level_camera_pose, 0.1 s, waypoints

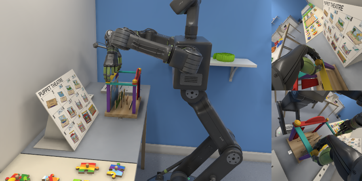R -114 386 1593, 0 100 0, 40 0 -92, 18, tips 15 30 124, 23 62 125, 6 64 125, -10 40 60, -21 40 54. L -146 385 1325, -1 100 0, 6 0 100, 18, tips 15 -30 124, 24 -62 125, 6 -63 125, -10 -40 61, -21 -40 55. Base. Camera 1413, 1 32 95, 100 -2 0
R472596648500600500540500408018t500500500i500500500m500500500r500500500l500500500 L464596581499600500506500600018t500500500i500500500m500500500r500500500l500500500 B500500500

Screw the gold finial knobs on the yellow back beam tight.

R471596648500600500540500408004t501515495i499494498m499494498l500501498 L464596581499600500508500600004t500488496i499506498m500508497r500500498l500500498 B500499500
